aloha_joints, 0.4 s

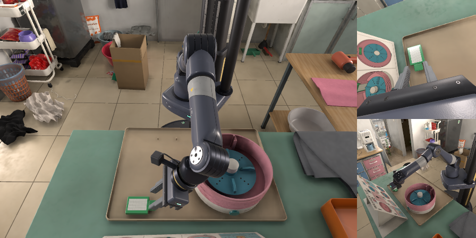R joints -35 58 40 -36 82 -86, 647 256 69, 34 -46 -82, -81 -59 0, 36. Torso joints 422. Base. Camera 835 447 652, -59 -38 -71, -56 83 2
[-0.613, 1.020, 0.704, -0.622, 1.430, -1.493, 0.33, 0.422, 0.000, 0.000, 0.000]

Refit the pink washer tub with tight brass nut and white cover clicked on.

[-0.613, 1.035, 0.689, -0.617, 1.441, -1.486, 0.33, 0.422, 0.000, 0.000, 0.000]
